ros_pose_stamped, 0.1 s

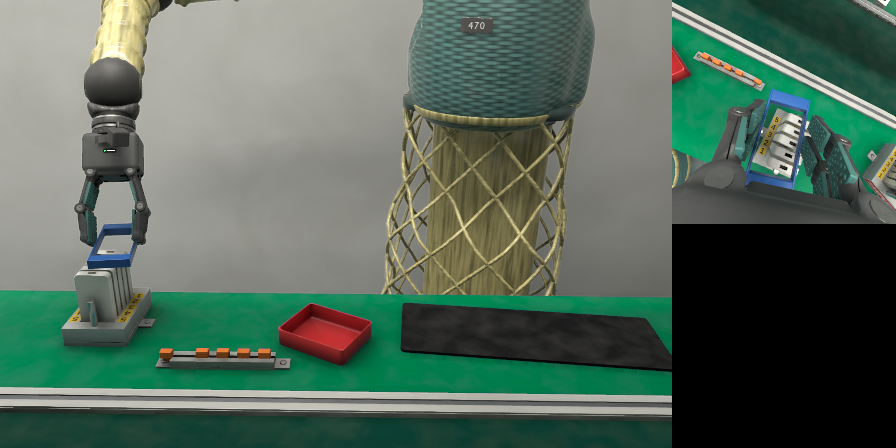R 785 -404 911, 46 27 -85, 52 -85 2, 57. Base. Camera 1420 215 1257, -86 -36 -37, -38 92 0
pose: {position: {x: 0.7855, y: -0.4041, z: 0.9105}, orientation: {x: -0.924, y: -0.262, z: -0.269, w: 0.067}}
gripper: {position: 0.0575}
base: {forward: 0.0000, left: 0.0000, turn_left: 0.000}

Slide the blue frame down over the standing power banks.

pose: {position: {x: 0.7911, y: -0.4178, z: 0.9059}, orientation: {x: -0.933, y: -0.212, z: -0.284, w: 0.059}}
gripper: {position: 0.0484}
